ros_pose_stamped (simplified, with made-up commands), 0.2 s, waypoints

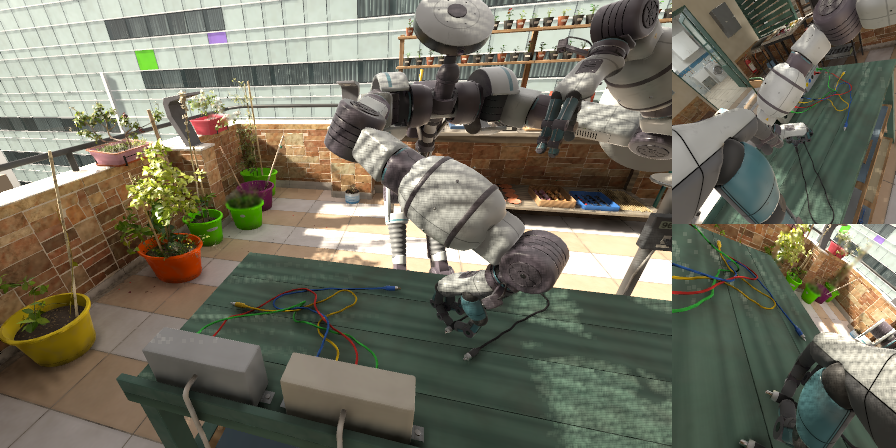R 762 -192 35, 5 2 -100, -90 -44 -6, 0, tips 24 45 132, 27 70 136, 9 56 78. L 588 73 392, -1 1 -100, -58 82 1, 119, tips 22 14 152, 30 -130 154, 6 -130 154. Base. Camera 1233 -474 568, -88 6 -47, 9 100 -4
right_pose: {position: {x: 0.7618, y: -0.1920, z: 0.0353}, orientation: {x: -0.849, y: 0.528, z: -0.016, w: 0.023}}
right_gripper: {position: 0.0000}
right_thumb: {thumb_x: 0.0238, thumb_y: 0.0454, thumb_z: 0.1324}
right_index: {index_x: 0.0274, index_y: 0.0701, index_z: 0.1356}
right_middle: {middle_x: 0.0090, middle_y: 0.0557, middle_z: 0.0785}
left_pose: {position: {x: 0.5882, y: 0.0727, z: 0.3918}, orientation: {x: 0.302, y: -0.953, z: -0.005, w: 0.001}}
left_gripper: {position: 0.1190}
left_thumb: {thumb_x: 0.0215, thumb_y: 0.0136, thumb_z: 0.1519}
left_index: {index_x: 0.0299, index_y: -0.1296, index_z: 0.1536}
left_middle: {middle_x: 0.0058, middle_y: -0.1301, middle_z: 0.1545}
base: {forward: 0.0000, left: 0.0000, turn_left: 0.000}

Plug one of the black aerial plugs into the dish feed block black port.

right_pose: {position: {x: 0.7635, y: -0.2083, z: 0.0843}, orientation: {x: -0.890, y: 0.456, z: -0.007, w: -0.005}}
right_thumb: {thumb_x: 0.0274, thumb_y: 0.0687, thumb_z: 0.1187}
right_index: {index_x: 0.0322, index_y: 0.0470, index_z: 0.1198}
right_middle: {middle_x: 0.0090, middle_y: 0.0558, middle_z: 0.0781}
left_pose: {position: {x: 0.5879, y: 0.0729, z: 0.3918}, orientation: {x: 0.302, y: -0.953, z: -0.005, w: 0.001}}
base: {forward: 0.0001, left: -0.0001, turn_left: 0.001}
